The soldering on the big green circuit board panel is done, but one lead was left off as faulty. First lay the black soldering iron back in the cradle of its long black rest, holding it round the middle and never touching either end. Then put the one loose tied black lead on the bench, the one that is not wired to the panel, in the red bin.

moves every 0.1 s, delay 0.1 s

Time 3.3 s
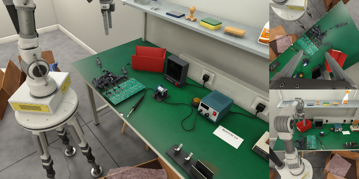C540 R466606495500600500511500599080e394537449

hold
R505506496500501500500
R512516490500503500484
R520528483500511498500
R527538477499521496480
R530541474498530495500
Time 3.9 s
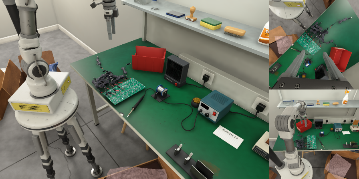C540 R473616489502600499526500597051e397538450

R530540475498534495494
R528537476497536495500
R527536476496537495500
R526537476496537496500
R524537476495536496500
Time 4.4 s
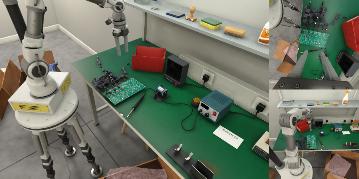C540 R486633478507599491574500568045e405540455

R524537476495536496500
R523538477494537497500
R521538477494537498500
R520539477494536499500
R519540477494537499500e538534525
